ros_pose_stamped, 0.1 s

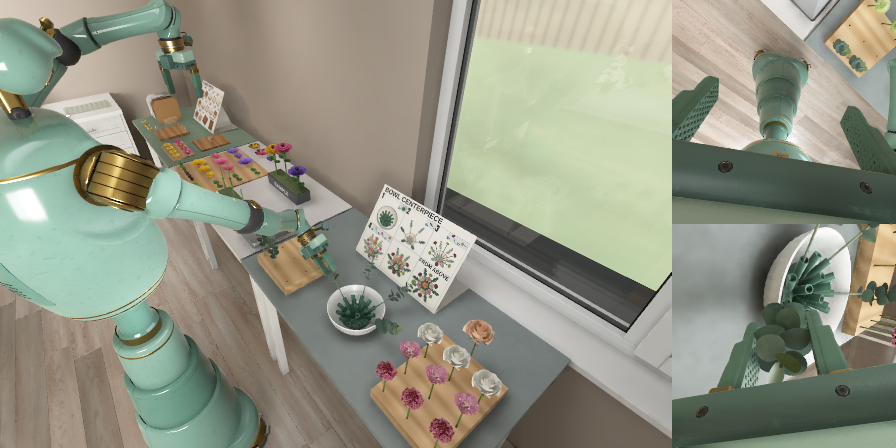R 435 -446 957, -19 -70 -69, -6 -69 72, 39. L 486 69 1493, 0 0 -100, 0 -100 0, 110. Base. Camera -318 -873 1816, 70 37 -61, 44 -90 -3
right_pose: {position: {x: 0.4351, y: -0.4458, z: 0.9565}, orientation: {x: 0.917, y: -0.064, z: -0.078, w: 0.387}}
right_gripper: {position: 0.0386}
left_pose: {position: {x: 0.4863, y: 0.0692, z: 1.4932}, orientation: {x: 1.000, y: 0.000, z: -0.002, w: 0.000}}
left_gripper: {position: 0.1100}
base: {forward: 0.0000, left: 0.0000, turn_left: 0.000}

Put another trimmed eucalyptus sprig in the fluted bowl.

right_pose: {position: {x: 0.4346, y: -0.4469, z: 0.9551}, orientation: {x: 0.917, y: -0.064, z: -0.078, w: 0.387}}
right_gripper: {position: 0.0656}
left_pose: {position: {x: 0.4862, y: 0.0686, z: 1.4932}, orientation: {x: 1.000, y: 0.000, z: -0.002, w: 0.000}}
base: {forward: -0.0001, left: 0.0001, turn_left: 0.000}
